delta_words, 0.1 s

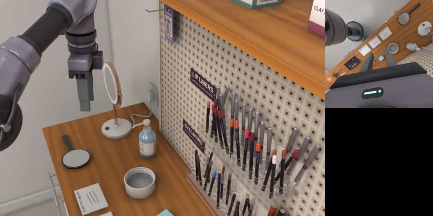R -198 470 749, -6 100 2, 0 -2 100, 38. Camera 559, -1 55 84, 100 1 0

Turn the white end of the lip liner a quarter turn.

R right 49 up 7 near 36 tipaway 5 ccw 14 tipleft 1 close 6
